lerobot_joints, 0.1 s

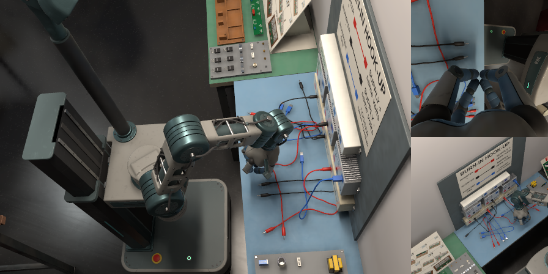R joints 59 -80 21 105 -12 71 -104, 413 -2 102, -31 -4 -95, -70 69 19, 10, tips 0 -15 157, 14 0 157, 0 14 157, -14 0 157. Torso joints 527. Base. Camera 469 -580 1377, -15 48 -87, 99 3 -16
{"j1.pos": 58.8, "j2.pos": -80.0, "j3.pos": 21.3, "j4.pos": 105.1, "j5.pos": -12.5, "j6.pos": 70.9, "j7.pos": -104.2, "grip.pos": 6, "thumb_x.pos": 0.0, "thumb_y.pos": -15.0, "thumb_z.pos": 157.2, "index_x.pos": 13.7, "index_y.pos": 0.0, "index_z.pos": 156.7, "middle_x.pos": 0.0, "middle_y.pos": 14.1, "middle_z.pos": 157.2, "ring_x.pos": -13.7, "ring_y.pos": 0.0, "ring_z.pos": 156.8, "t1.pos": 527.4, "forward.pos": 0.0, "left.pos": 0.0, "turn_left.pos": 0.0}

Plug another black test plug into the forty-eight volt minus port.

{"j1.pos": 56.2, "j2.pos": -75.4, "j3.pos": 28.2, "j4.pos": 100.4, "j5.pos": -13.8, "j6.pos": 71.5, "j7.pos": -110.0, "grip.pos": 7, "thumb_x.pos": 0.0, "thumb_y.pos": -15.7, "thumb_z.pos": 157.7, "index_x.pos": 15.3, "index_y.pos": 0.0, "index_z.pos": 157.5, "middle_x.pos": 0.0, "middle_y.pos": 15.6, "middle_z.pos": 158.0, "ring_x.pos": -15.2, "ring_y.pos": 0.0, "ring_z.pos": 157.6, "t1.pos": 527.4, "forward.pos": 0.0, "left.pos": 0.0, "turn_left.pos": 0.0}
